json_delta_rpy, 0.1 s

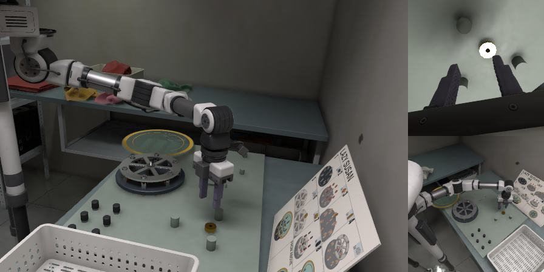R 528 -575 100, -1 1 -100, 4 -100 -1, 47. Base. Camera 39 -1178 579, 56 74 -36, 81 -58 7

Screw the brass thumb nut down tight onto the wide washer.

{"arm": {"position": {"x": -1.6, "y": -5.9, "z": -9.8}}}
